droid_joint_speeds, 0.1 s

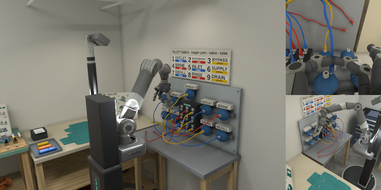R joints 12 26 47 87 -38 79 -76, 594 253 307, 8 14 -99, 0 99 14, 0, tips 0 -13 158, 30 94 177, 0 7 161, -30 94 177. Torso joints 721. Base. Camera -611 -1155 810, 56 80 -23, 81 -58 -4

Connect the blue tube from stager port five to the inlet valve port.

[0.06, 0.04, -0.03, 0.02, 0.01, -0.06, -0.06, 1.00, 0.000, 0.000, 0.000, 0.000, 0.000, 0.000, 0.000, 0.000, 0.000, 0.000, 0.000, 0.000, 0.000, 0.000, 0.000, 0.00]
